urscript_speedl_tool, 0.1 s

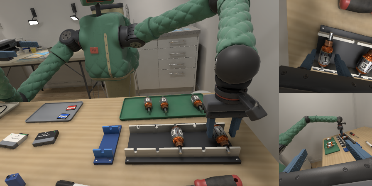R -449 89 604, 99 7 -9, -9 7 -99, 110. L 207 338 348, 0 100 3, -100 0 7, 52. Camera 1184, -5 47 88, 100 10 0

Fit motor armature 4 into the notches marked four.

speedl(in_tool([0.000, 0.000, 0.001, 0.00, 0.00, 0.00]), a=5) # right
rq_move(0) # right
speedl(in_tool([-0.079, 0.005, -0.122, 0.00, 0.00, 0.00]), a=5) # left
rq_move(134) # left
